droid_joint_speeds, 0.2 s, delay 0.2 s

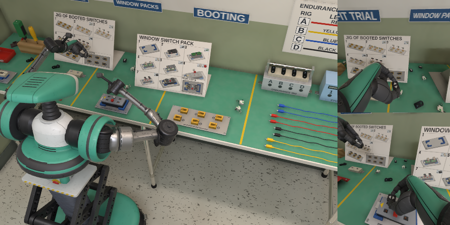R joints 70 51 -57 130 50 -66 86, 497 -25 98, 1 57 -82, 100 -3 -1, 7, tips 14 31 124, 15 61 125, 7 45 63, -10 43 56, -22 42 50. L joints 70 42 -30 106 50 -84 71, 631 168 204, 21 -53 -82, -93 -37 0, 11, tips 15 -28 124, 15 -63 125, 7 -45 63, -10 -43 56, -22 -41 51. Torso joints 154. Base. Camera -587 -798 1338, 61 25 -75, 31 -95 -6

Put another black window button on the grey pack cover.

[-0.05, -0.01, -0.03, -0.02, -0.07, 0.04, 0.01, 1.00, 0.000, 0.000, 0.000, 0.000, 0.000, 0.000, 0.000, 0.000, 0.000, 0.000, 0.000, 0.000, 0.000, 0.000, 0.000, 0.00, 0.00, 0.00, 0.00, 0.00, 0.00, 0.00, 1.00, 0.000, 0.000, 0.000, 0.000, 0.000, 0.000, 0.000, 0.000, 0.000, 0.000, 0.000, 0.000, 0.000, 0.000, 0.000, 0.001, 0.000, 0.000, 0.00]
